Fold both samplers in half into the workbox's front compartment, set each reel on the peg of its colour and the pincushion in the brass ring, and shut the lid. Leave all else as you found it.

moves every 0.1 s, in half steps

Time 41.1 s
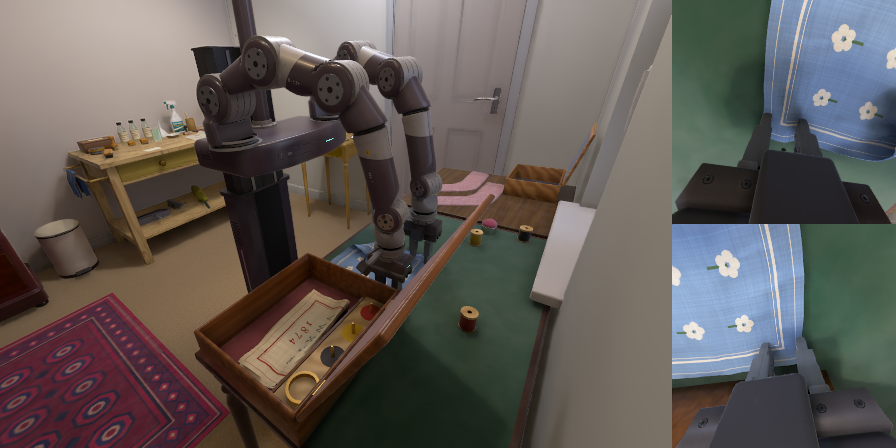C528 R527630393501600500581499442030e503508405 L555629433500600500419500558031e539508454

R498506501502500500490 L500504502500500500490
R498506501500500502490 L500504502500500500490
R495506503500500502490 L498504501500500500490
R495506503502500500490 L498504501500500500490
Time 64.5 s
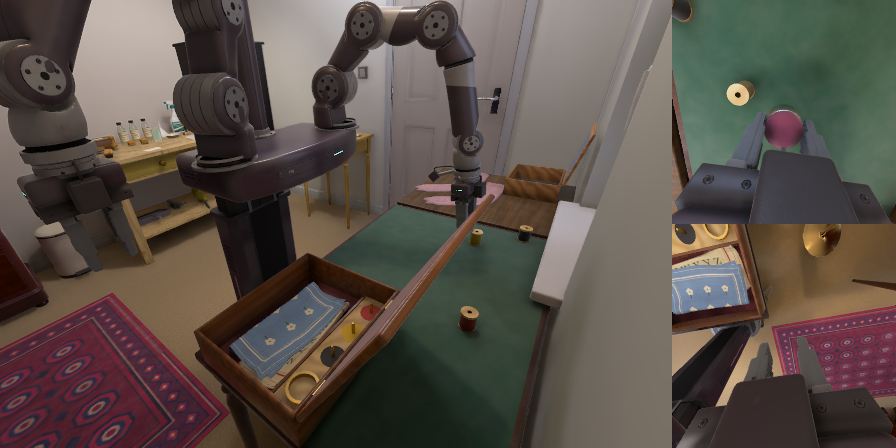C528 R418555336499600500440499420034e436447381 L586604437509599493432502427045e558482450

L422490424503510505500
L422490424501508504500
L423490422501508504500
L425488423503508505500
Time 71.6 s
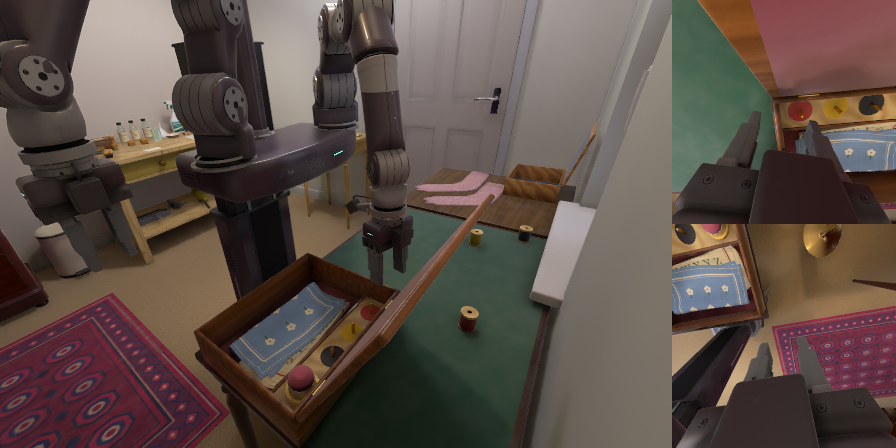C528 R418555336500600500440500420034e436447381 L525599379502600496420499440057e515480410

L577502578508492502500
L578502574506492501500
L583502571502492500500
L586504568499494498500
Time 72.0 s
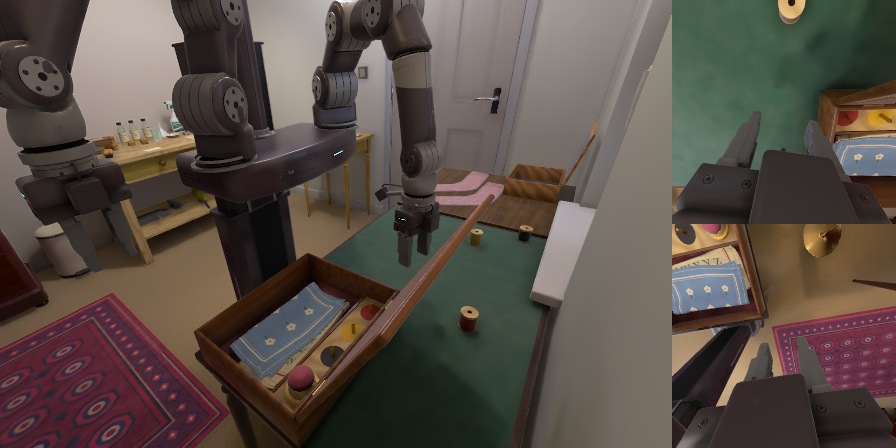C528 R418555336500600500440500420034e436447381 L542599394500600498423499436057e528478417

L589506564497494495500
L590506560497494495500
L590504558498494493500
L592506559498494493500
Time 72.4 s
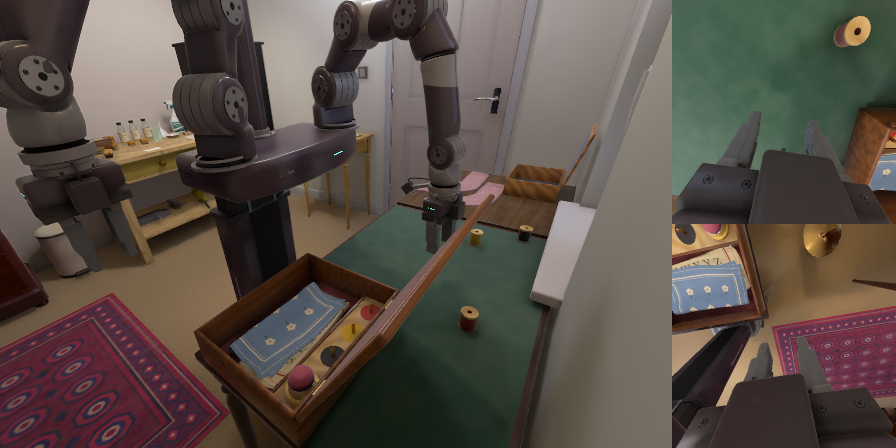C528 R418555336500600500440500420034e436447381 L561601407503600496426500433057e542479426

L594506559497494495500
L594506559497494495500
L592506559498494493500
L592506561496492493500
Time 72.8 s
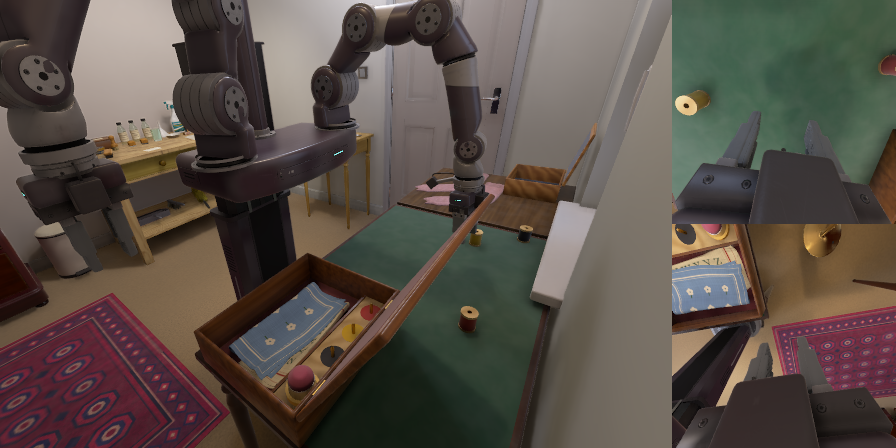C528 R418555336499600500440500420034e436447381 L581602419507600493429500429057e553481437

L592506561495492495500
L590506558497494495500
L590506558498494493500
L590506560498494493500
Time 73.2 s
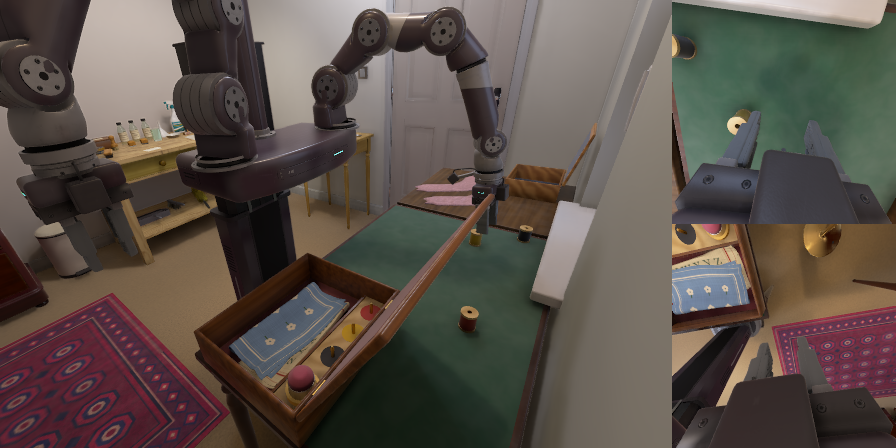C528 R419555336499600500440500420034e435447381 L601604432510599490433500426057e562486449

L590506558497494495500
L590506558497494495500
L588506558496494493500
L590506558496492493500
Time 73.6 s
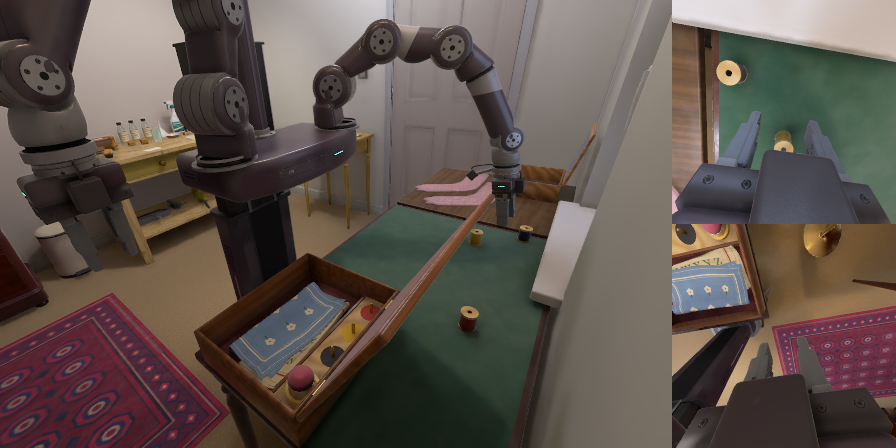C528 R419555336499600500440500420034e436447381 L621605445514598487436499423057e570494459

L589506556497492495500
L584504552497494495500
L564504541497496495500
L542502527
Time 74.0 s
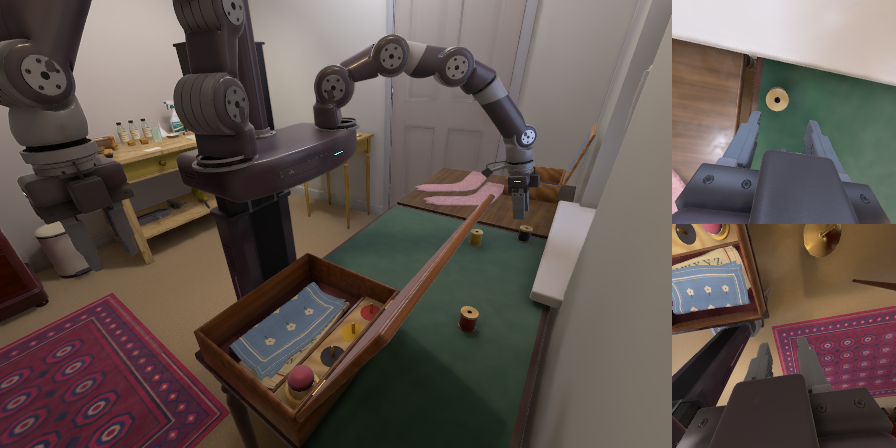C528 R419555336499600500440499420034e435447381 L637607455516598486439499421057e575504467

L521500514501498496500
hold
hold
hold
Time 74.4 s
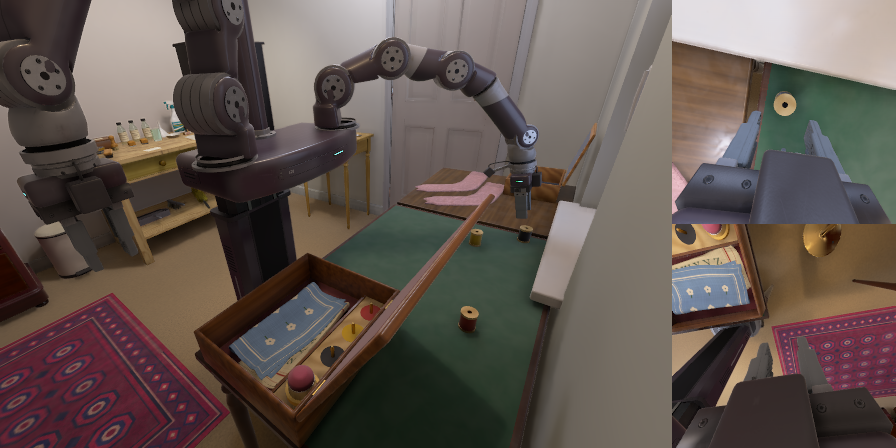C528 R419555336499600500440499420034e436447381 L638607456518597486440500420057e575506468

hold
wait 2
L496496499
hold
L498498500
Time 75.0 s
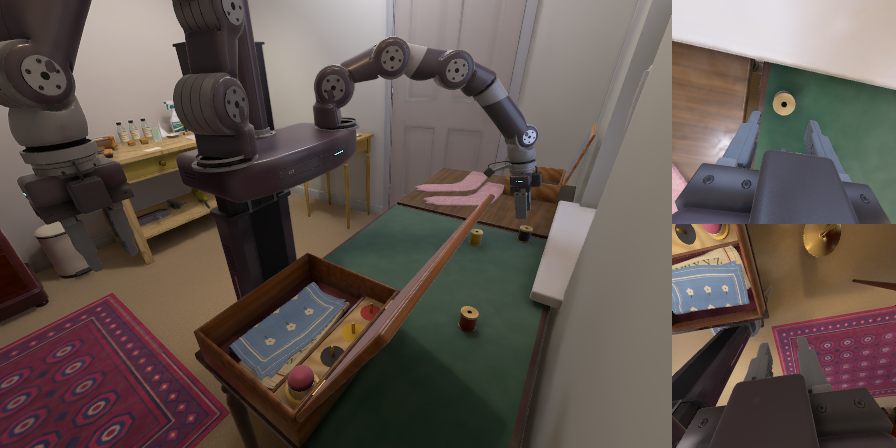C528 R419555336499600500440499420034e436447381 L638607455518597487440500420057e575506468

hold
hold
L505520497498500500497
L510544492
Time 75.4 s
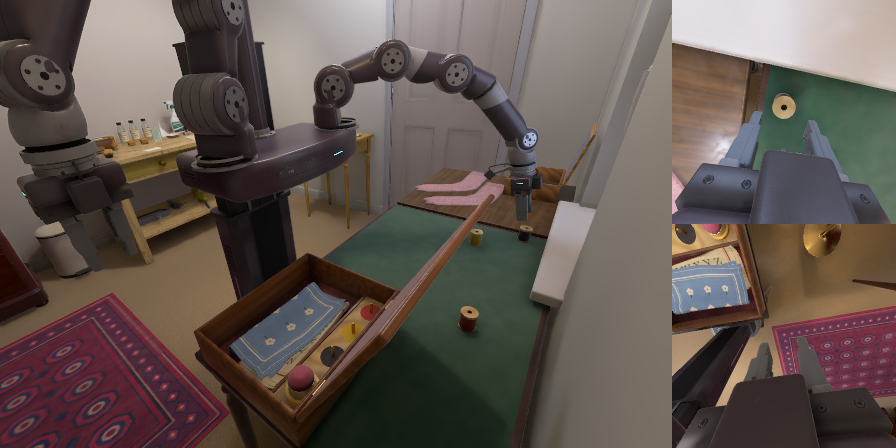C528 R418555336499600500440499420034e436447381 L639610455518597486440499420054e576508468

L512554493
L512550493
L508542494
L505532495
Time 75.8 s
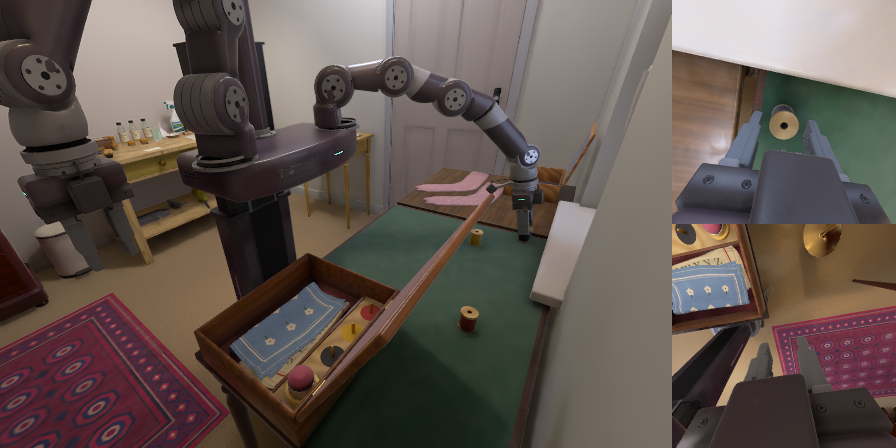C528 R419555336499600500440499420034e436447381 L642621453518597486440499420054e576523467

L502516499
hold
hold
L498498500
L498498500500500500460
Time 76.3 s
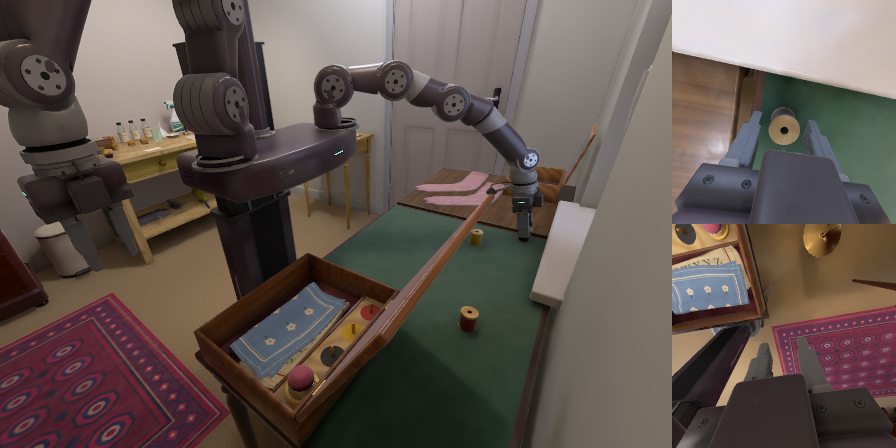C528 R419555336499600500440499420034e436447381 L642622453518597486440499420054e576526467

L498498500500500500460
L500498502500500500467
hold
hold
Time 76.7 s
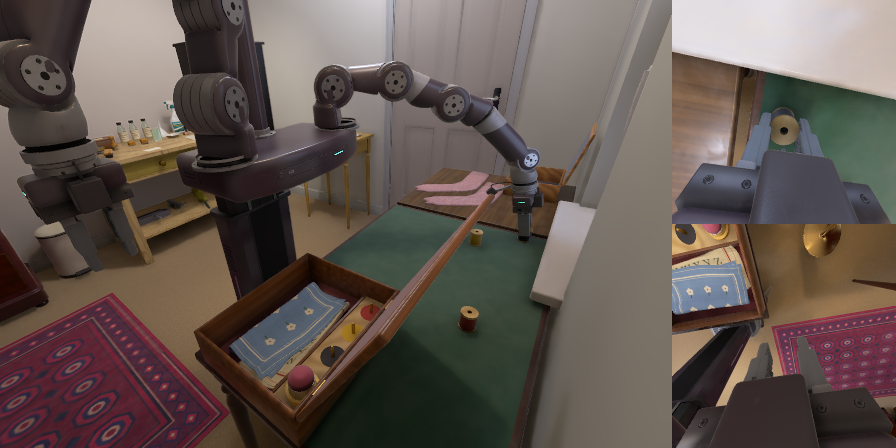C528 R419555336499600500440499420034e436447381 L642622453518597486440499420033e576526467

L498498500
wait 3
L487476501
L474450497
L459430491
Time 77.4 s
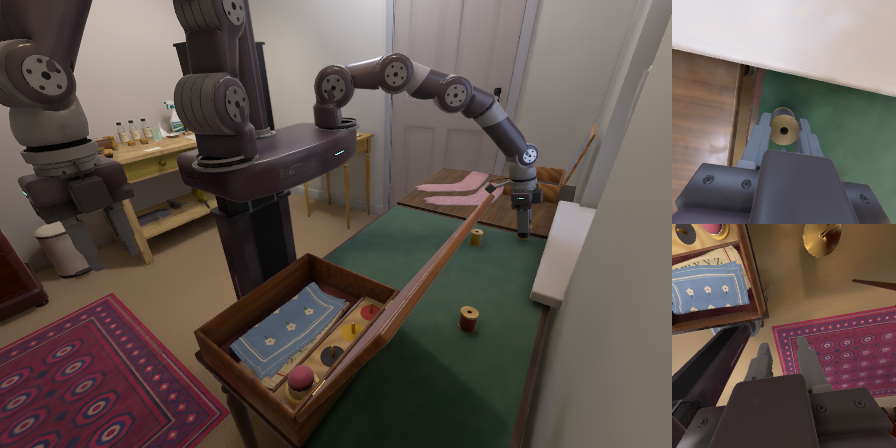C528 R419555336499600500440499420034e436447381 L640617453519597486440500420033e576518467

L442424485
L425436470501500502500
L414458457503500505500
L408474447503502505500
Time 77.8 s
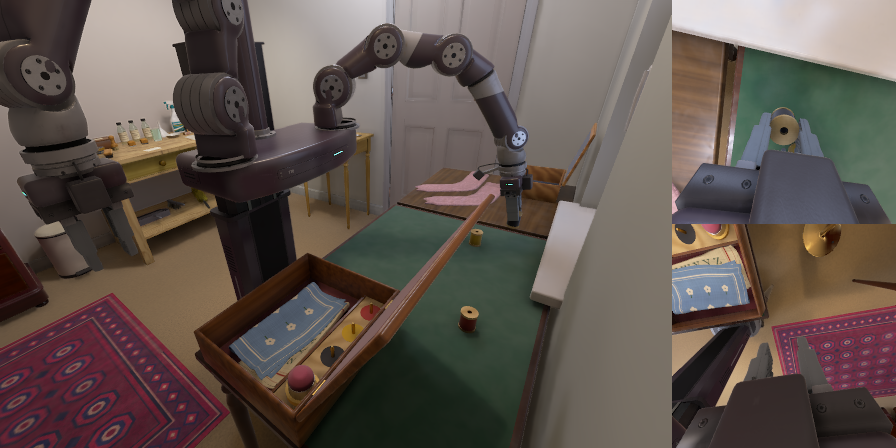C528 R418555336499600500440499420034e436447381 L627605448518597487440500420033e571496462

L407484445501502504500
L409490446501500504500
L407490443501500504500
L407490443501502504500
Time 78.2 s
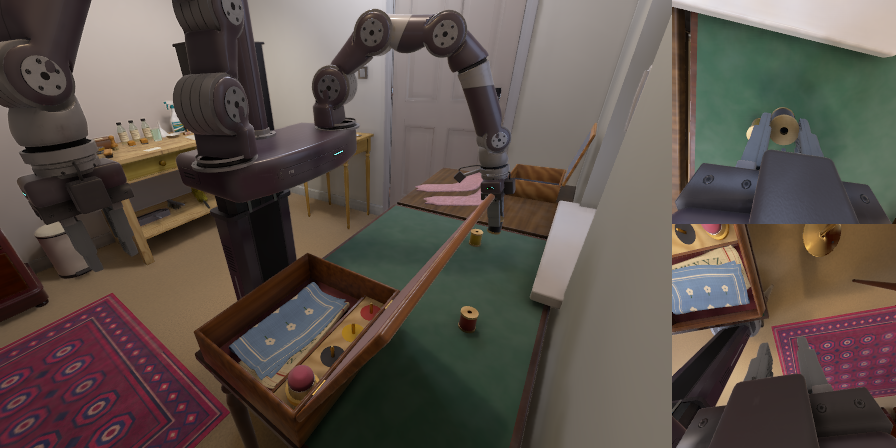C528 R419555336499600500440499420034e436447381 L605602434516598488440500420033e563486452

L409490446501502504500
L409488444501500504500
L407490443
L407490443501500502500
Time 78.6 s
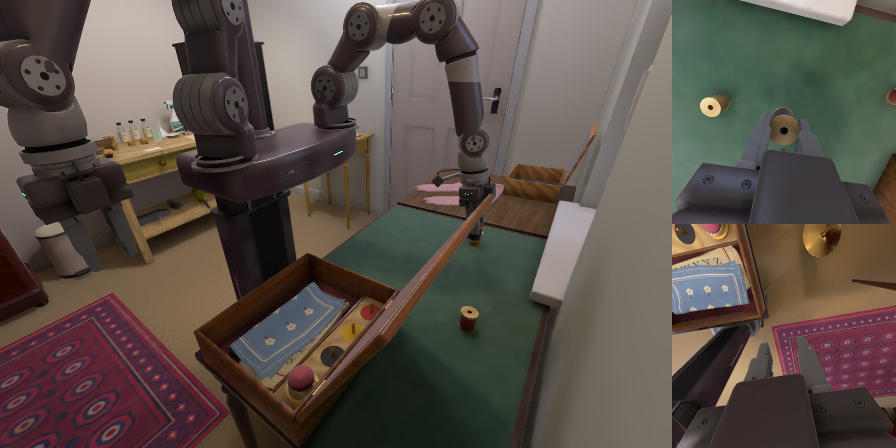C528 R418555336499600500440499420034e436447381 L585600422514598489440500420033e555480441

L408488441503500505500
L408490439
L410490440501500502500
L408488439503502503500
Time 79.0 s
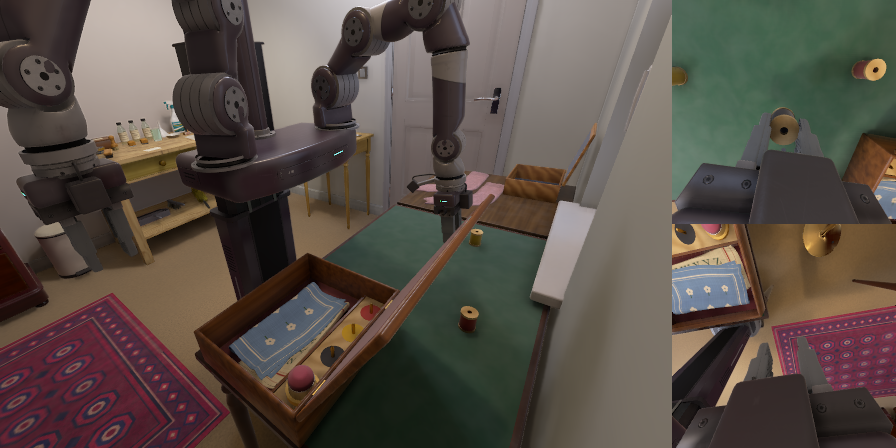C528 R418555336499600500440499420034e436447381 L566599409512599490440499420033e547475426

L410488440e442486444
L408488441503500505500
L410488442e432492452
L412492442e428496459
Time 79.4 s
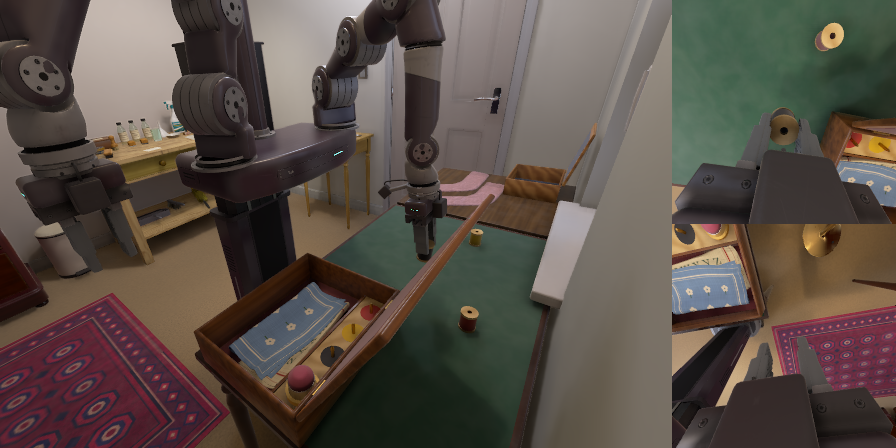C528 R418555336499600500440499420034e436447381 L546596396510599492440500420033e533472414

L410494442501502504500e394532549
Re500502502 L410498440e409526526
L382492437
L351502422
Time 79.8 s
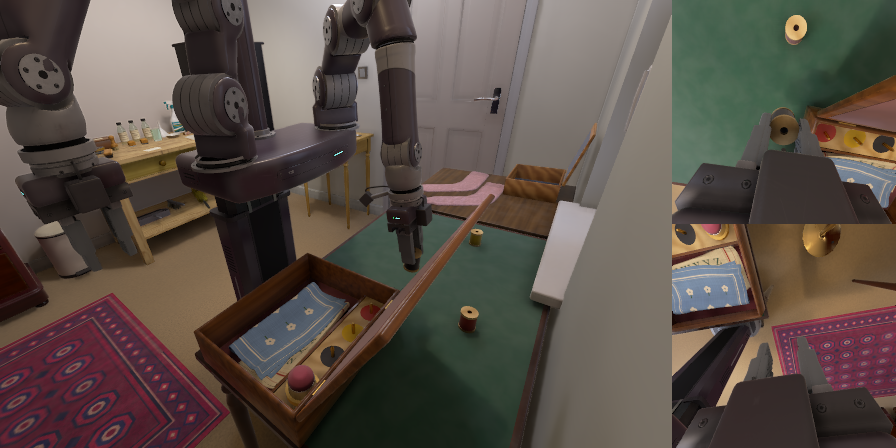C528 R419554336499600500440499420034e436447381 L535595384513599491440501420033e520474412

L349514422501502511500e403534475
L396508430497502503500e433526470
L425510429494500499500e446530470
L435514425495500497500e448536470
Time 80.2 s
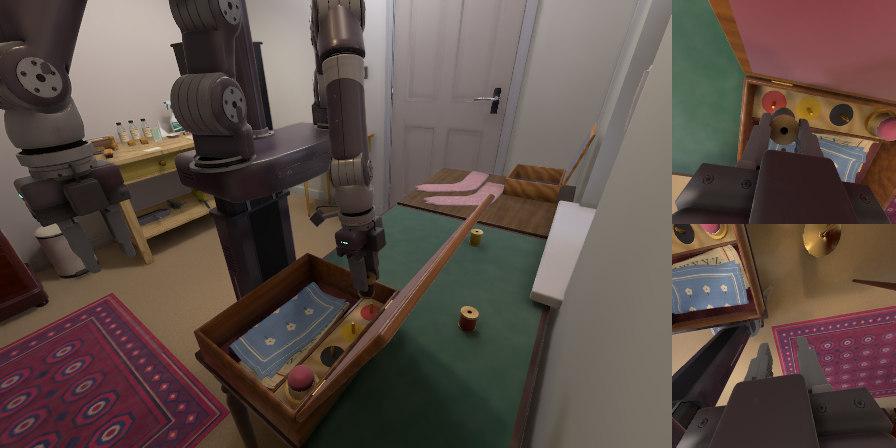C528 R418555336499600500440500420034e436447381 L509597367511599490439499421033e502481407

L436514420493500494500e448544470
L440514421494500492500
L443512425494500492500
L457510443493500494500
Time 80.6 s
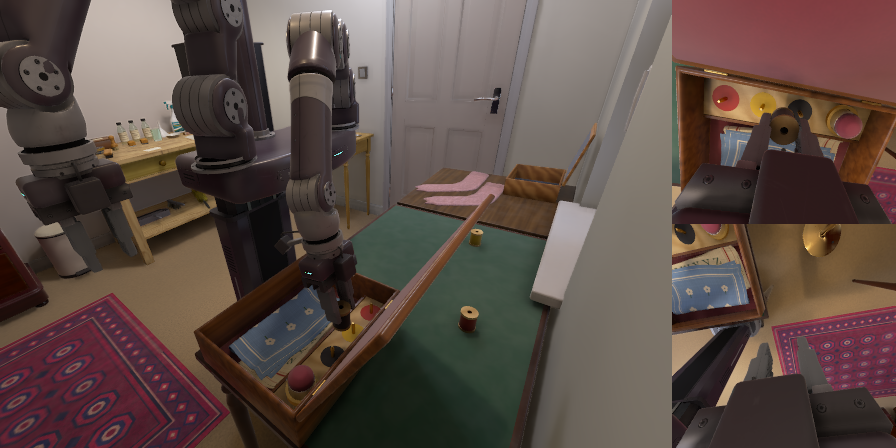C528 R418555336499600500440499420034e436448381 L496600349516598487439499421033e491491401

L472508464
L488504482
L497500495498500500500
hold
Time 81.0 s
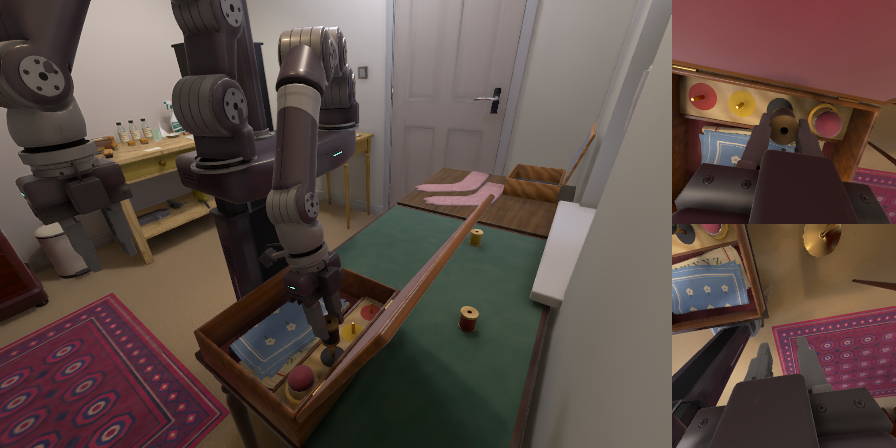C528 R418555336499600500440499420034e436447382 L492601344517597485439499421033e489495400

hold
hold
hold
L503498505
L504498507
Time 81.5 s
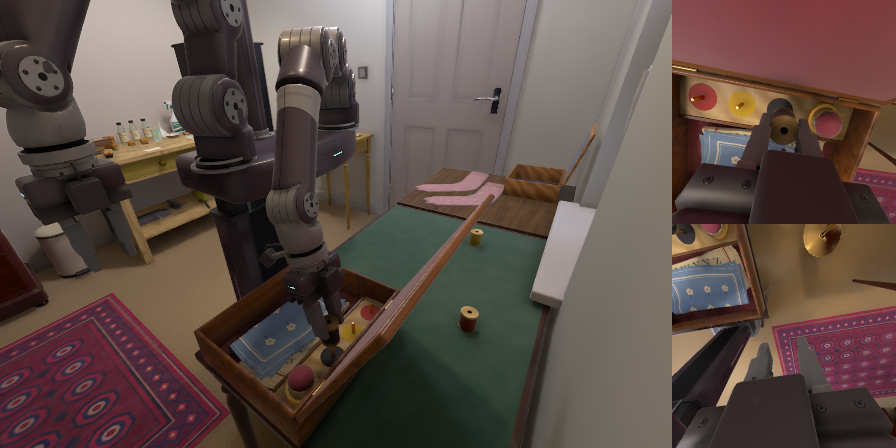C528 R418555336499600500440500420034e436448381 L492601344517597485439499421033e489495400

L506500510
hold
hold
hold
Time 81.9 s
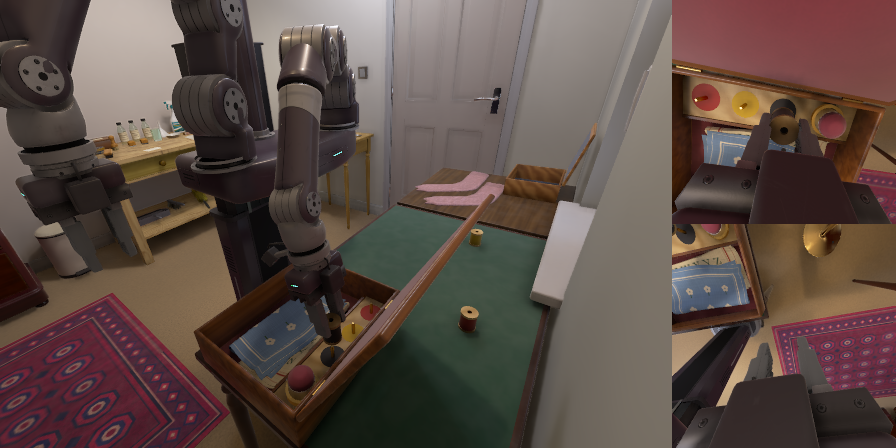C528 R418555336499600500440500420034e436448381 L492601345517597485439499421033e489495400

L498512501
L496526501
L496528501
L498522500
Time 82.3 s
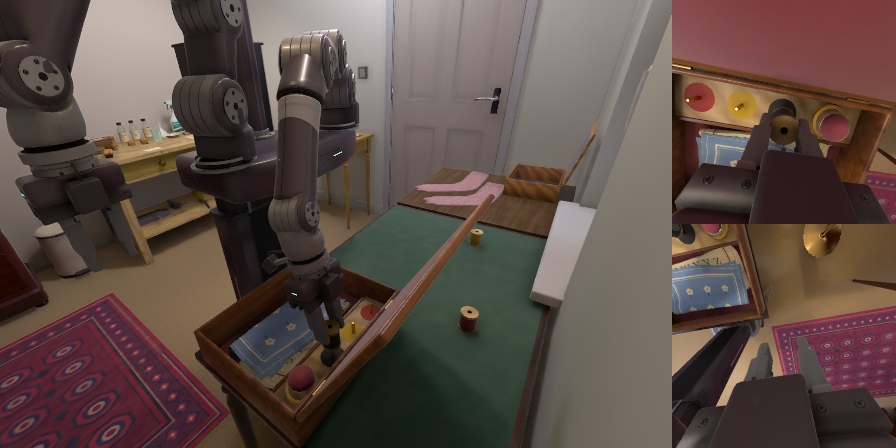C528 R418555336499600500440500420034e436448381 L492606345517597485439499421033e488499399

L501522502
L501526502
L500528502
L500526502
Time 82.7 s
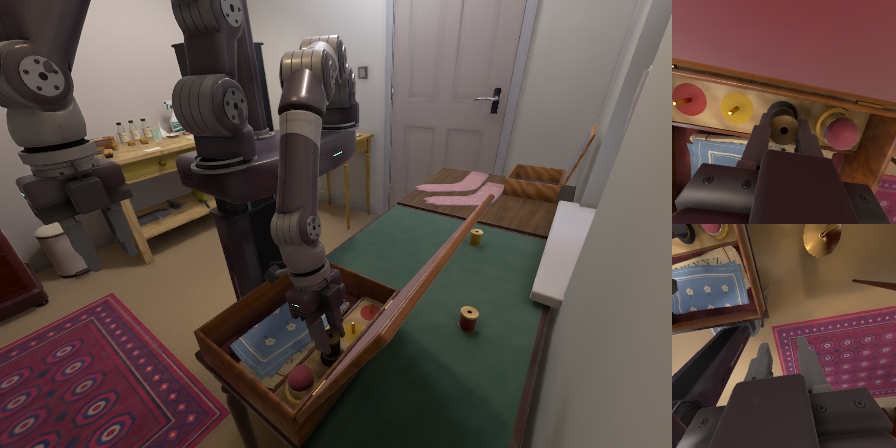C528 R418555336499600500440500420034e436447381 L492612345517597485439499421033e488504398

L500516502
hold
hold
L500498502500500500510
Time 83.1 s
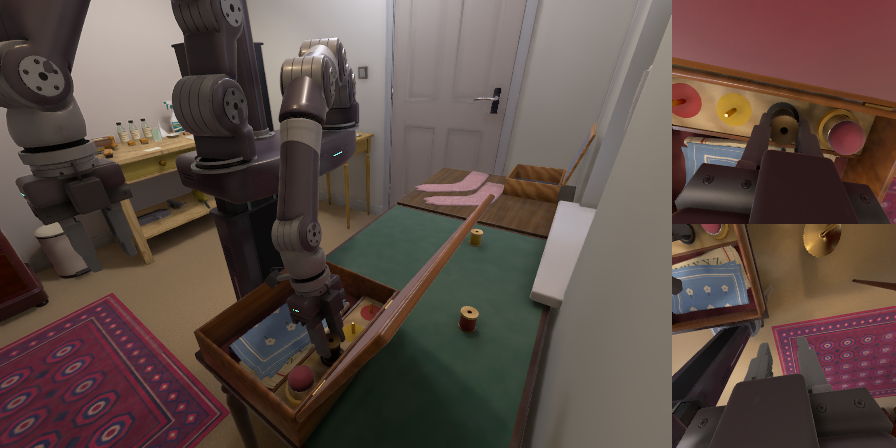C528 R418555336499600500440500420034e436448381 L492614345517597485439499421033e488506398

hold
hold
L501498502
hold
hold
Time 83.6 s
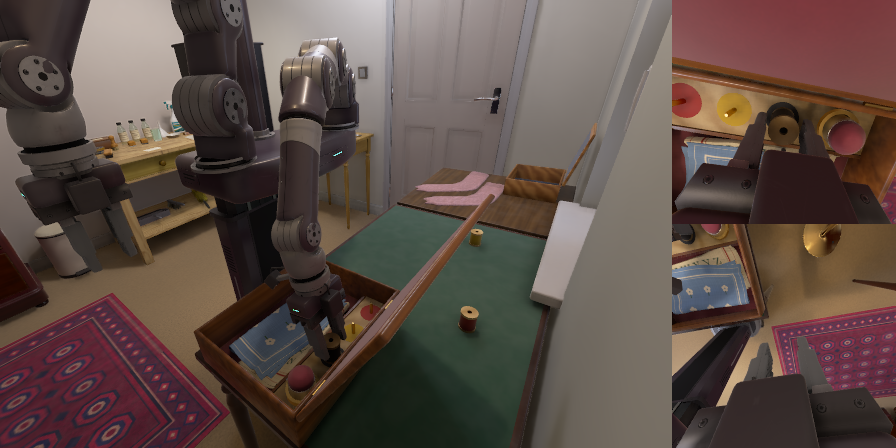C528 R418555336499600500440500420034e436448381 L492614345517597485439499421043e488506398

Re499502498 Le499492489
hold
hold
Re499504498 Le499492489
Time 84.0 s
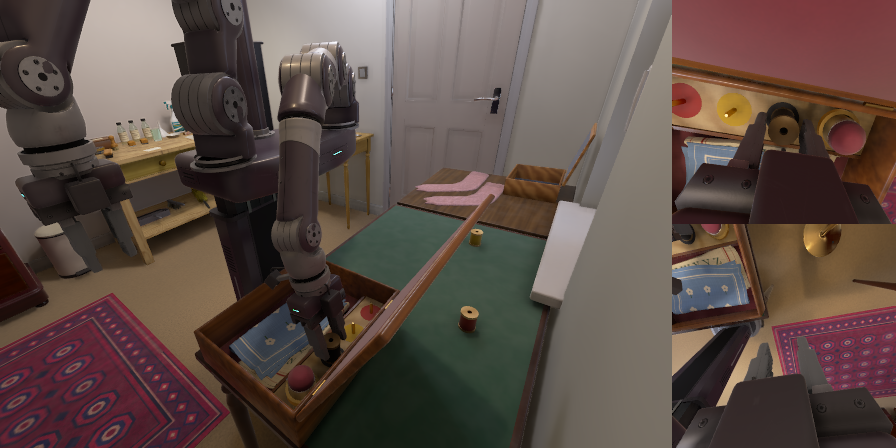C528 R418555336499600500440500420034e436448381 L492614345517597485439499421043e488505397

hold
L501500502
L500498500
L499478504
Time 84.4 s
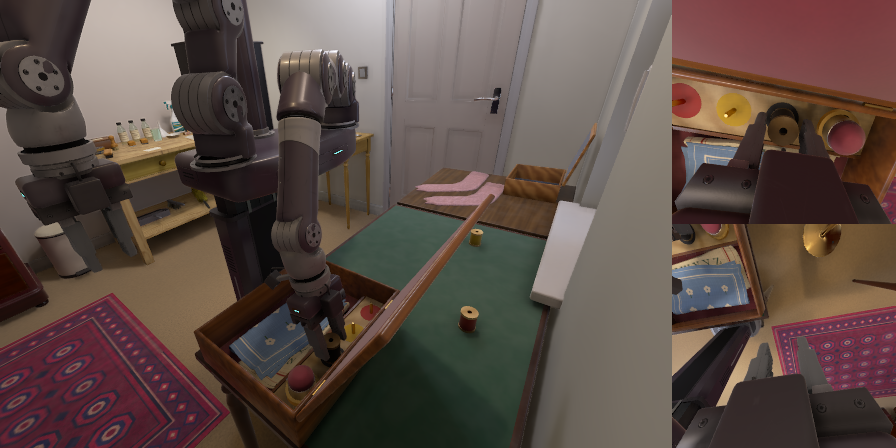C528 R418555336499600500440500420034e436448382 L492614345517597485439499421043e488504395

L499450506
L508430517
L523422531501500502500
L547442549
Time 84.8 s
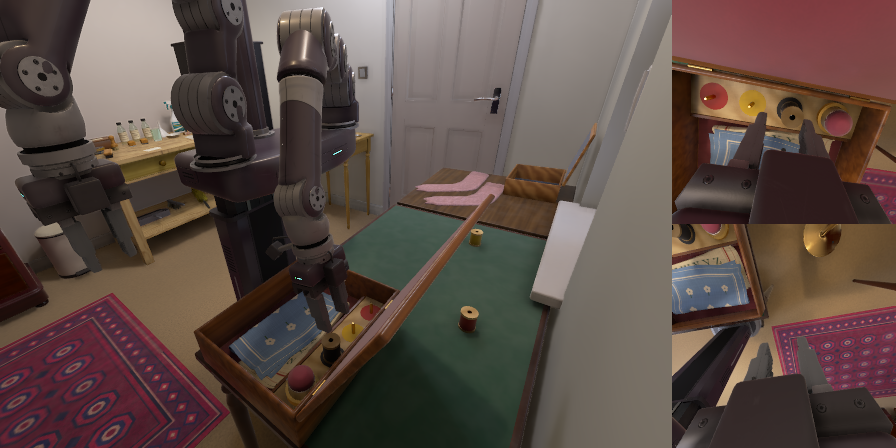C528 R418555336500600500440500420034e436448382 L495599349516598485439498421043e490489398

L569478567503500503500
L580496574505500503500
L583502577505500503500
L583502577505500503500
